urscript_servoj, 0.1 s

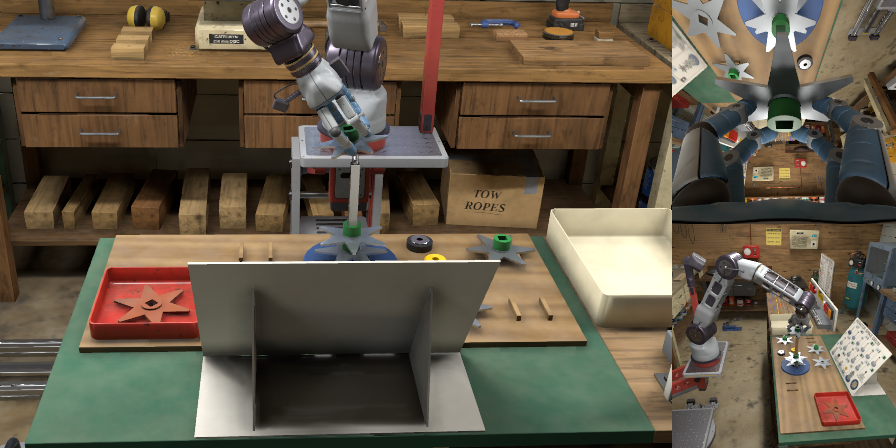R joints 20 25 92 34 80 148, 808 -47 281, -1 59 -81, -100 -1 1, 59, tips 18 -37 146, 18 38 146, -18 15 142, -18 -15 142. Torso joints 422. Base. Camera 2215 -193 844, -88 7 -47, 7 100 3
servoj([0.3489, 0.4327, 1.6093, 0.5918, 1.3883, 2.5909])
rq_move(135)
set_thumb([0.018, -0.037, 0.146])
set_index([0.018, 0.038, 0.146])
set_middle([-0.018, 0.015, 0.142])
set_ring([-0.018, -0.015, 0.142])
set_torso([0.422])
set_base([0.000, 0.000, 0.0000])

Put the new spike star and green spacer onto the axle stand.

servoj([0.3327, 0.4339, 1.6225, 0.6020, 1.3673, 2.5942])
rq_move(165)
set_thumb([0.018, -0.021, 0.143])
set_index([0.018, 0.014, 0.141])
set_middle([-0.018, 0.015, 0.141])
set_ring([-0.018, -0.015, 0.141])
